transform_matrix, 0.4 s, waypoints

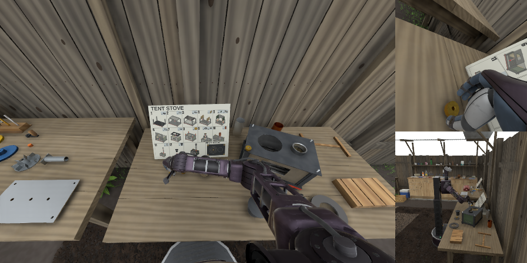R 474 54 751, 0 -1 -100, 83 55 -1, 37, tips 13 15 104, 17 65 105, 4 64 105, -10 66 102, -23 67 92. Base. Head -12 46. Camera 130 -18 1374, 68 -14 -72, -20 -98 0
matrix: -0.553 0.833 -0.004 0.474 0.833 0.553 -0.007 0.054 -0.004 -0.008 -1.000 0.751; gripper: 0.037; thumb: 0.013 0.015 0.104; index: 0.017 0.065 0.105; middle: 0.004 0.064 0.105; ring: -0.010 0.066 0.102; little: -0.023 0.067 0.092
base: 0.000 0.000 0.000
head: -0.202 0.801

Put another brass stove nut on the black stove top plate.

matrix: -0.553 0.833 -0.004 0.474 0.833 0.553 -0.007 0.053 -0.004 -0.007 -1.000 0.734; gripper: 0.038; thumb: 0.013 0.014 0.104; index: 0.017 0.065 0.106; middle: 0.004 0.065 0.106
